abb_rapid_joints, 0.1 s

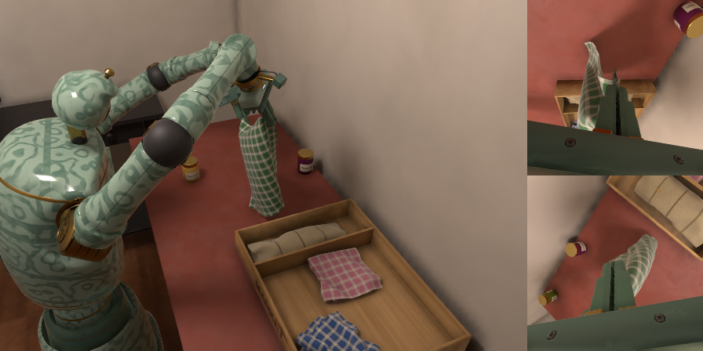R joints 157 17 -115 71 -89 100 56, 601 -109 352, 41 3 -91, -57 -77 -29, 2. L joints 118 30 -72 86 134 -105 -1, 590 76 248, 22 -41 -88, 97 -2 25, 2. Torso joints 197. Base. Camera 239 -1020 906, 28 75 -60, 93 -35 -1
T_ROB_R: MoveAbsJ [156.9,17.1,-115.1,71.4,-89.4,99.5,56.0], vmax, fine, tool0;
T_ROB_R: g_MoveTo 1.8;
T_ROB_L: MoveAbsJ [117.9,29.7,-71.7,85.7,134.3,-105.4,-1.1], vmax, fine, tool0;
T_ROB_L: g_MoveTo 1.8;
Set_torso [196.8];
Set_base [0.0,0.0,0.0];

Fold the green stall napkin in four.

T_ROB_R: MoveAbsJ [156.8,17.4,-115.7,71.7,-89.9,99.8,64.9], vmax, fine, tool0;
T_ROB_R: g_MoveTo 0.9;
T_ROB_L: MoveAbsJ [121.3,28.8,-73.7,84.2,135.2,-108.6,1.4], vmax, fine, tool0;
T_ROB_L: g_MoveTo 0.0;
Set_base [0.2,0.0,0.0];
